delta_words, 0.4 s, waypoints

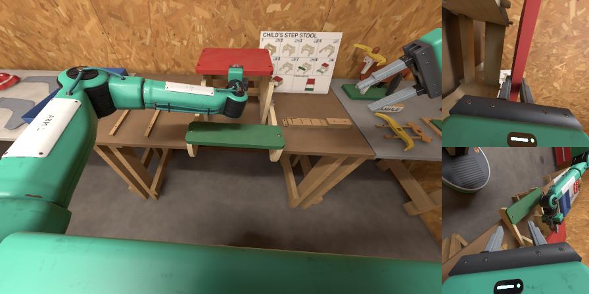R 338 210 322, -66 74 10, -70 -66 28, 55. L 57 299 623, 8 0 100, -2 -100 0, 19. Base. Camera 539, 0 78 63, 100 0 0

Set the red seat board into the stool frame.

R left 1 near 1 tipaway 0 L right 11 down 2 near 3 tipaway 1 cw 1 close 19 B500500500
